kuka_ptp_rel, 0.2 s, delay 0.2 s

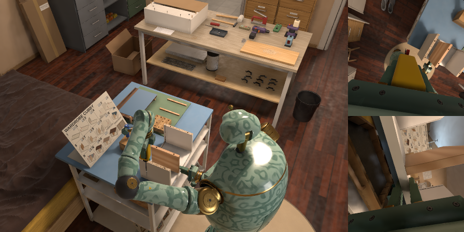R joints 39 21 -106 71 -47 -84 -110, 464 -78 8, 96 28 0, 0 0 100, 16. L joints 133 47 -99 107 -107 125 45, 413 220 474, 4 2 -100, 47 -88 0, 42. Torso joints 361. Base. Camera -299 798 1562, 49 -53 -69, -74 -68 0

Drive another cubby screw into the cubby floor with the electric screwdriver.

R: PTP_REL {A1 -0.08, A2 -0.05, A3 0.05, A4 -0.22, A5 -0.12, A6 -0.19, A7 0.14}
R: GRIP(30.8)
L: GRIP(1.4)
